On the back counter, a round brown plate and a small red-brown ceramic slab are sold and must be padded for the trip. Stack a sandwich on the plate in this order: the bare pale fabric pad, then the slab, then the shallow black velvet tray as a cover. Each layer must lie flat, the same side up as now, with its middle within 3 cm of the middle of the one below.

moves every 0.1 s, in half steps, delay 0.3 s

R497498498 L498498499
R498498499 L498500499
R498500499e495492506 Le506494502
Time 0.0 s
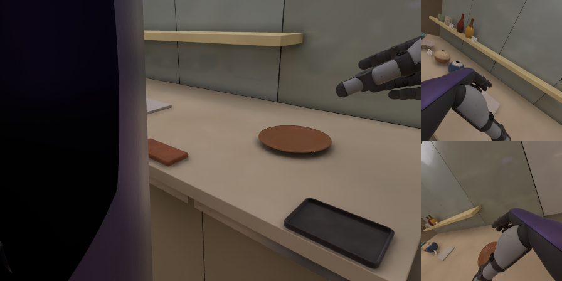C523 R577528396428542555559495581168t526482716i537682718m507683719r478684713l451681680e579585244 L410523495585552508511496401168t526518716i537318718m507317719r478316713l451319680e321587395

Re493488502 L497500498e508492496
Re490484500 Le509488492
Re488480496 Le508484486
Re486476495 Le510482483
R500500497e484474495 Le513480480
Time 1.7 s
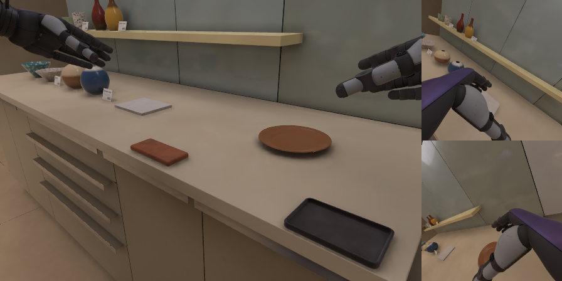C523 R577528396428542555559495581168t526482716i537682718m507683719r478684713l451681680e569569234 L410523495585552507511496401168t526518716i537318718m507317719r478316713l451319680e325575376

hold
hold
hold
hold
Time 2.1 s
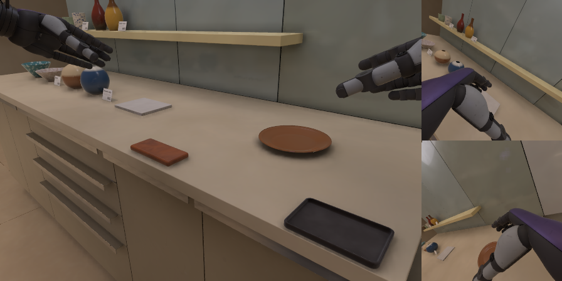C523 R577528396428542555559495581168t526482716i537682718m507683719r478684713l451681680e568569234 L410523495585552508511496401168t526518716i537318718m507317719r478316713l451319680e325574375

Ri497500500m500478499r500492501l500499500
Ri494500500m500431482r500452497l502474510
Ri491500499m502403441r502398459l509421502
Rm504425417r504402415l513393459
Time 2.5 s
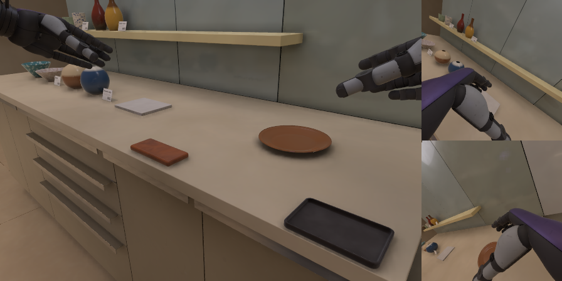C523 R577528396428542555559495581168t526482716i537682718m507683719r478684713l451681680e568569234 L410523495585552508512496401168t526518716i537318718m507317719r478316713l451319680e325574375

Rm503467435r508447411l510422420
Ri498500500r504490449l507473428
Ri499500500m501499492r500500485l501499469
Rm500500498r499500496l500503492
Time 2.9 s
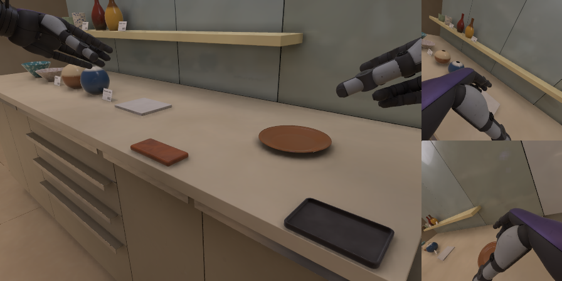C523 R577528396428542555559496581125t526481716i528682717m509582660r480580669l456595678e568568234 L410523495585552508512496401168t526518716i537318718m507317719r478316713l451319680e325574375

Rl501501495
Li499500500m500503500
Rl501500498 Li496500500m500534497r500518502l500504502
Li493500499m501577474r501572489l503539511
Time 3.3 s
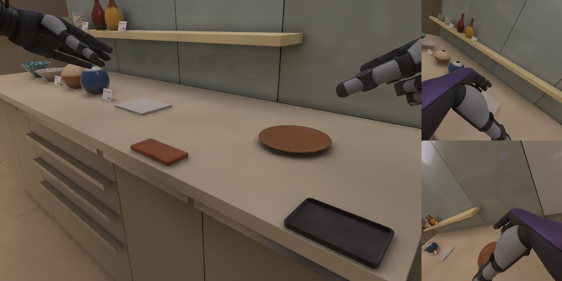C523 R577528396428542555559495581121t526481716i526681718m511576630r483570617l463567609e568569234 L410523495585552508512496401168t526518716i537318718m507317719r478316713l451319680e325574375

Li492500499m503593433r503602448l510593492
Li494499499m503565426r504585407l513604443
Lm503526449r503537421l509564421
Li499500500m501506481r501506460l502516440
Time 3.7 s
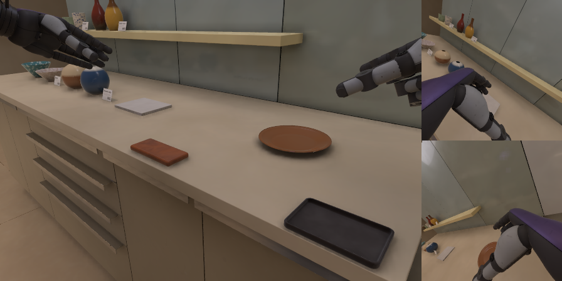C523 R577528396428542555559495581121t526481716i526680718m511576630r482570615l463568605e568569234 L410523495585552508511496401153t526519716i533318718m507359713r478346714l452332686e325574375

Lm501501489l500499478
Lm500500492r501500497l501500496
Ll501500497
L500502503502502501500l501500497
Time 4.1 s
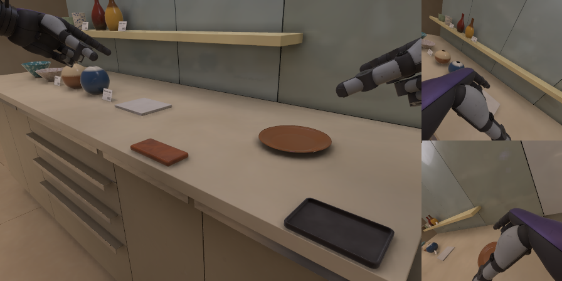C523 R577528396428542555559495581121t526481716i526680718m511576630r482570615l463568605e568569234 L410523495585552508512496401122t526519716i527317717m511424638r482430619l463433614e325574375

L509522522505512506500l501500497
L517540540507524510500l501499498
R497498500 L520552553506530512500l500499498
L521552556503532512500
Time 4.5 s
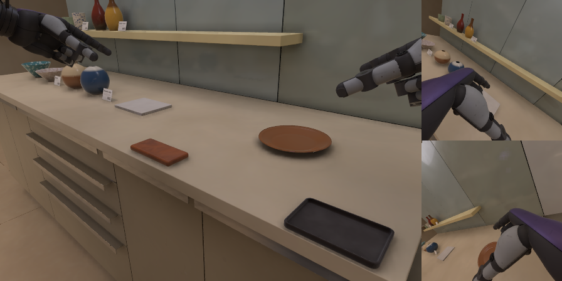C523 R577528396428542555559495581121t526481716i526680718m511576630r482570615l463568605e568569234 L410524495585553507511496401122t526519716i527317717m511424630r483430616l463433607e325574375

L522550554504530515500
L520546553505528516500
L521546551507528518500
L523544550508526516500
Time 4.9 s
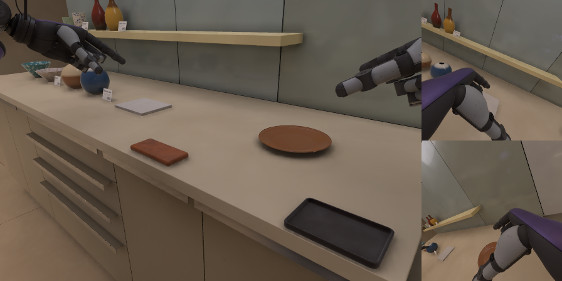C523 R577528396428542555559495580121t526481716i526680718m511576630r482570615l463568605e568569234 L415535505579560489487499401122t526519716i527317717m511424630r483430616l463432605e320567387

L523544550509526514500
L523544553512526514500
L528544556514526515500
L529544557515524514500e540436580
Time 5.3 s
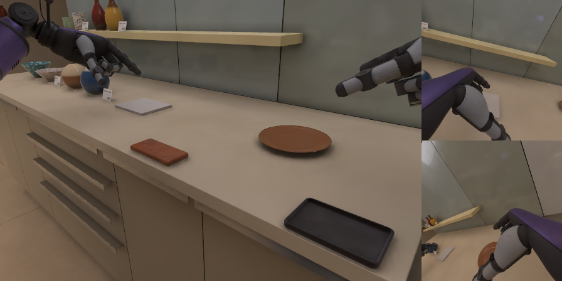C523 R577528396428542556559495580121t526481716i526680718m511576630r482570615l463568605e568569234 L419546515566569470460498408122t526519716i527318717m511424630r483430616l463432605e319554405

L528540556514518511500e536434572
L522536554514512508500e538442559
L519528547512502504500e541466539
L517520538
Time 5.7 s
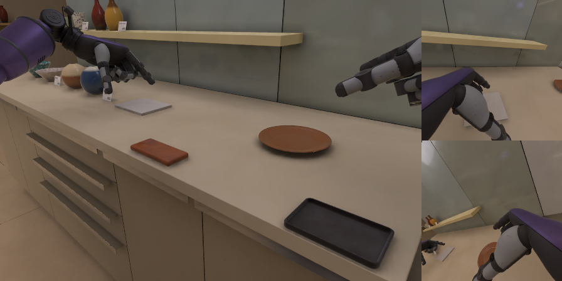C523 R577528396428542556560495580121t526481716i526680718m511576630r482570615l463568605e568569234 L425557526549577459437498422122t526519716i527318717m511424630r483430616l463432605e327540424

L508510519
hold
hold
hold
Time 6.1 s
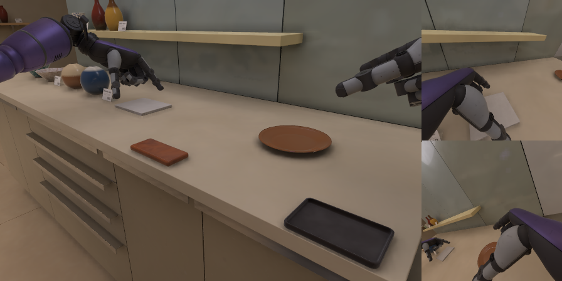C523 R577528396428542556559495580121t526481716i526680718m511576630r482570615l463568605e568569234 L429564537542580457430498428122t526519716i527318717m511424630r483430616l463432605e334529434

L500500497
hold
hold
hold
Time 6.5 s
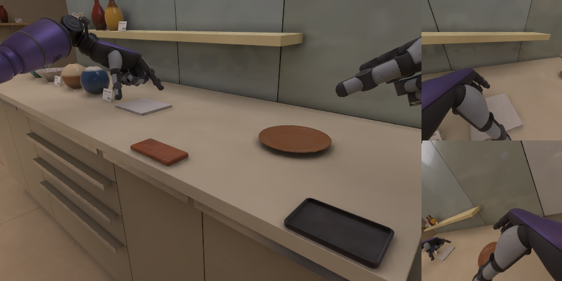C523 R577528396428542555559495581121t526481716i526680718m511576630r482570615l463568605e568569234 L429564538543581460433500426122t526519716i527318717m511424630r483430616l463432605e332531432

L500524500
L502548501
L501558498
L498550499
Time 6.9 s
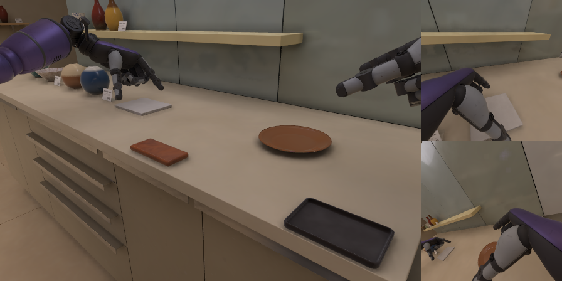C523 R577528396428542555559495581121t526481716i526680718m511576630r482570615l463568605e568569234 L430564538543581461433500426122t526519716i527318717m511424630r483430616l463432605e332531432

L497534498
L498520496
L500510497
hold
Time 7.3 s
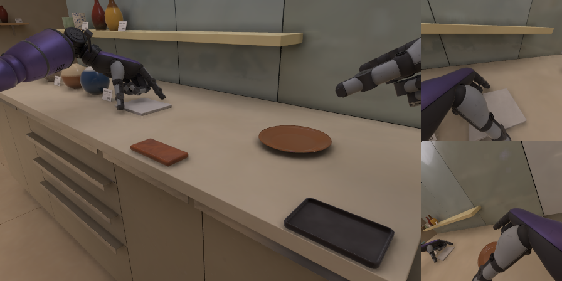C523 R577528396428542555559495581121t526481716i526680718m511576630r482570615l463568605e568569234 L430575539543581460432500426122t526519716i527318717m511424630r483430616l463432605e335534431

hold
Lt498499500i499500500
Lt498498500
hold
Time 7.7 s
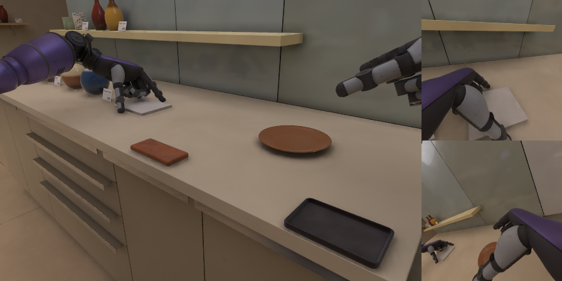C523 R577528396428542555559495581121t526481716i526680718m511576630r482570615l463568605e568569234 L430577539543581460432500426123t528520716i527318717m511424630r483430616l463432605e335534431

hold
L498500496t497497501
L498496496t498487503i499504501
L500494497t499487502i499505501
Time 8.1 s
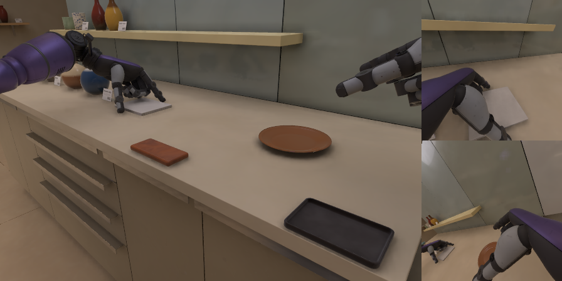C523 R577528396428542555559495581121t526481716i526680718m511576630r482570615l463568605e568569234 L430577539543581460432499426123t528520715i527318717m511424630r483430616l463432605e335534431

Lt500490501
Lt499494500i500508501
Lt499494500i500508501
Lt499493501i500508501
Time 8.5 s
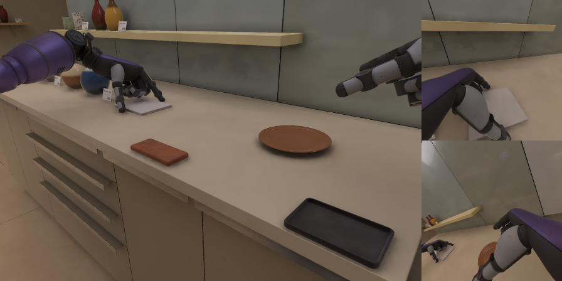C523 R577528396428542555559495581121t526481716i526680718m511576630r482570615l463568605e568569234 L430577539543581460433499426112t527512717i526322718m511424630r483430616l463432605e335534431

Lt499493500i500506500
L498502496t499493500i500505500
Lt499498500i500501500
Lt499494502i500506502m500500498r500499498l501499498
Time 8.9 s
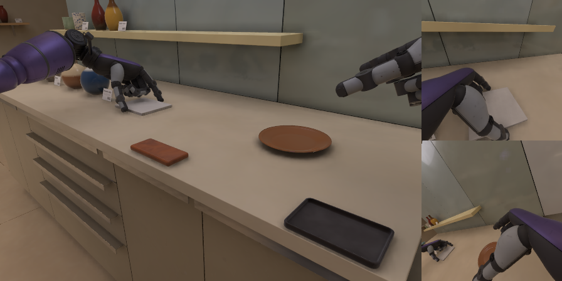C523 R577528396428542555559495581121t526481716i526680718m511576630r482570615l463568605e568569234 L430576539543581460433500426102t527505717i526330719m511424630r483430616l463432605e335534431

Lt499489502i500512502m500501494r500500495l501499495
Lt499485502i500515503r500500495
Li500514502m500500494r500500495l501499496
L498496496m501500494r500500495l501499496
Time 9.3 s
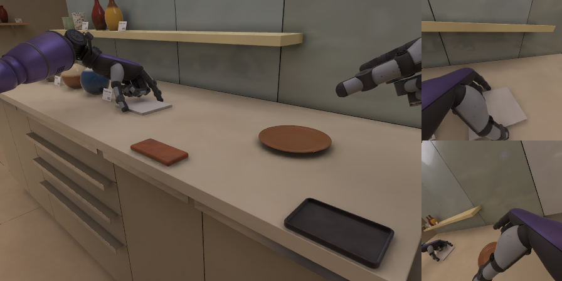C523 R577528396428542555559495581121t526481716i526680718m511576630r482570615l463568605e568569234 L430576539543581460433500426099t528503717i527331719m511424630r483430615l463432604e335534431

L498488496m501500494r500499495l501499496
L501474496m500500495r499499495l501499496
L502460494m500500495r499499495l500499496
L504454491m500500495r499499495l500499496
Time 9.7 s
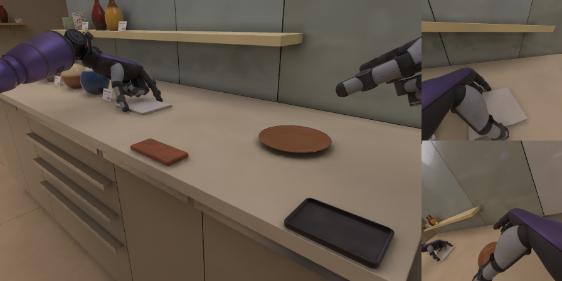C523 R577528396428542555559495581121t526481716i526680718m511576630r482570615l463568605e568569234 L430576539543581460433500426095t527501718i527335720m511424621r483430609l463430598e335534431

L507460490t501489501m500499495r500499495l500499496
L505476494
Li500510501m500498497r500498498l500499497
hold
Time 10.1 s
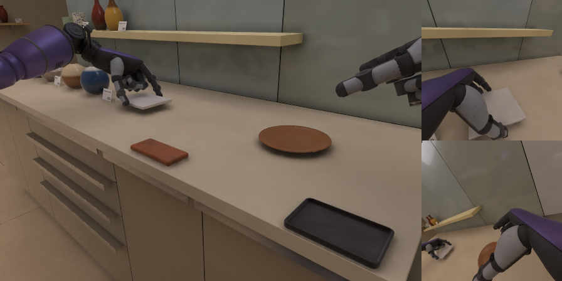C523 R577528396428542555559495581121t526481716i526680718m511576630r482570615l463568605e568568234 L431569538543581461433500426092t526498719i526337721m511424614r483429602l462429593e333533431

Lm500498499r499497499l500499499
hold
hold
L496498495t501490501r499499499
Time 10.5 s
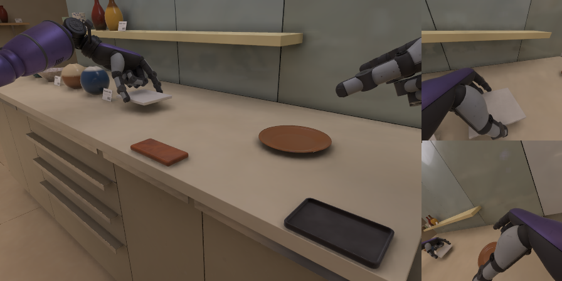C523 R577528396428542555559495581121t526481716i526680718m511576630r482570615l463568605e568569234 L432566537543581461433500426090t527497719i526338721m511422610r483427599l462427589e333532432

L496496495t501491500
Li500508500r500499499
L497496498i500509500
Lt500490500i500510500
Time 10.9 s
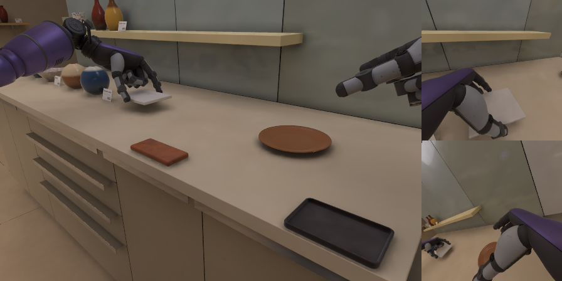C523 R577528396428542555559495581121t526481716i526680718m511576630r482570615l463568605e568569234 L432566537543581461433500426089t527495719i526339721m511421610r482425598l461427589e333533432

Lt500489500i500511500
L511496486t501488500
L533490470t501487500i501512500
L556486452
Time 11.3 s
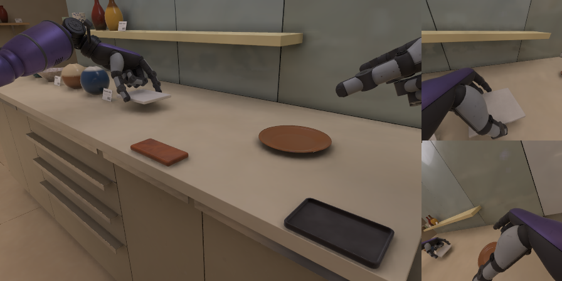C523 R577528396428542555559495581121t526481716i526680718m511576630r482570615l463568605e568569234 L432566537543581461433500426087t527494718i526341720m511421610r482425598l461427589e333532432

L573482440t500487500i501513501
L581484433
L582488432
L582490432
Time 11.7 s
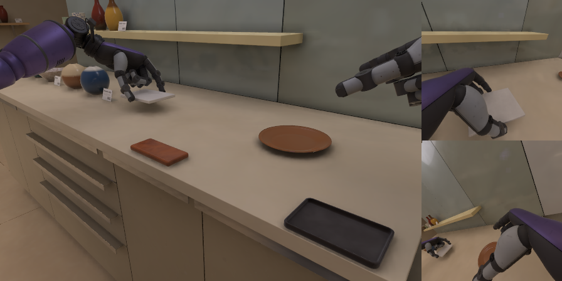C523 R577528396428542555559495581121t526481716i526680718m511576630r482570615l463568605e568569234 L438565532543581461433500426084t527492718i526343719m511421610r482425598l461427589e333535429

L581492433
L582496432t501487500i501513500
L582496432
L582498432
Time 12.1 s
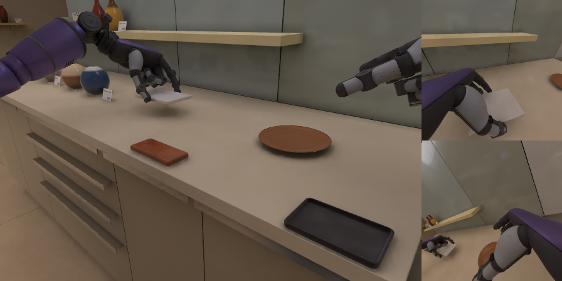C523 R577528396428542555559495581121t526481716i526680718m511576630r482570615l463568605e568568234 L457562517542582462433500425081t527490718i526345720m511421610r482425598l461427589e335541426

L582498434
L584498433
L582498432
L582498432t500485500i500513500
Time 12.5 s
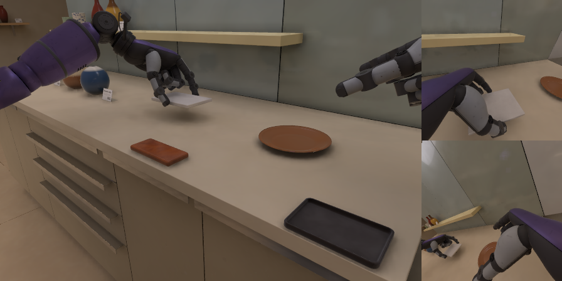C523 R577528396428542555559495581121t526481716i526680718m511576630r482570615l463568605e568569234 L475562502542582461433499426079t527489718i526347720m511421610r482425598l461427589e341546423

L582498432
L582498432
L582498432
L582498432
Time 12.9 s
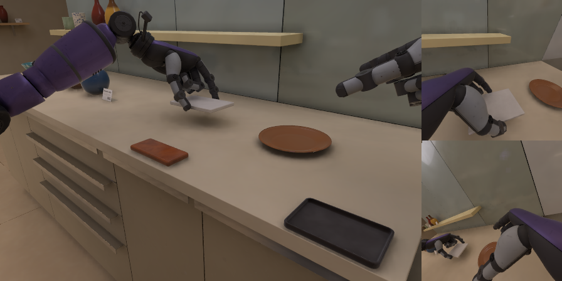C523 R577528396428542555559495581121t526481716i526680718m511576630r482570615l463568605e568569234 L494562488542582461433499426077t527488718i526347720m511421610r482425598l461427589e350551422

L582498432
L582498432
L582498432
L582498432
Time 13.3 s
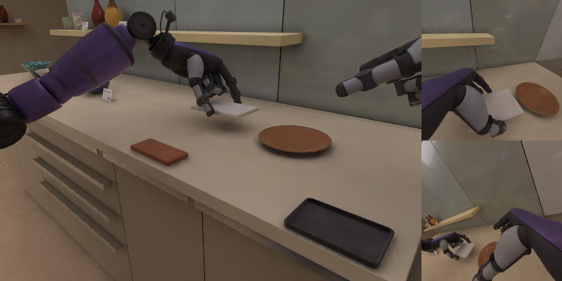C523 R577528396428542555559495580121t526481716i526680718m511576630r482570615l463568605e568569234 L512563473542582461433499426075t527486718i526348720m511421610r482425598l461427589e362555419

L581498433
L579500432
L578504434
L574506438
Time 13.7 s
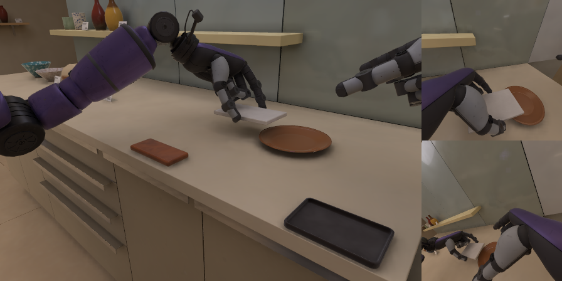C523 R577528396428542555559495580121t526481716i526680718m511576630r482570615l463568605e568569234 L531563459542581460433499426074t527485718i526348720m511421610r482425598l461427589e376558416

L565510447
L550518457
L532526471
L516530485t500487500i501515500
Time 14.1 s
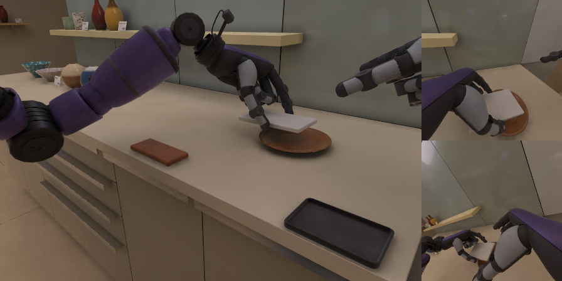C523 R577528396428542555559495580121t526481716i526680718m511576630r482570615l463568605e568569234 L548564445542581460432499426074t527485718i526348720m511421610r482425598l461427589e390560412

L504526495
L497518498500500497500
hold
hold
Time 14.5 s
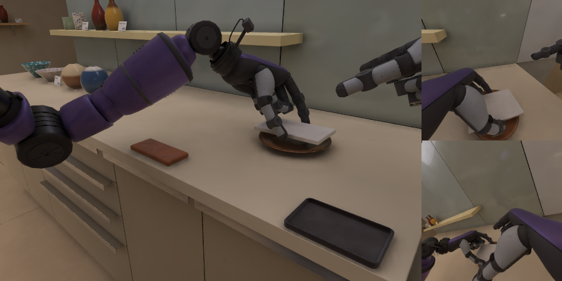C523 R577528396428542555559495581121t526481716i526680718m511576630r482570615l463568605e568569234 L557569438542582461432499426074t527485718i526349720m511421610r482425598l461427589e396562408

L497498500
hold
hold
hold
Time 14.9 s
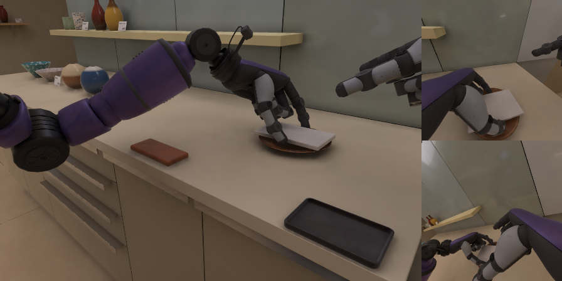C523 R577528396428542555559495581121t526481716i526680718m511576630r482570615l463568605e568569234 L557571438543581460432500426073t526485718i526350720m511421610r482425598l461427589e395563406

hold
L498498499
hold
hold
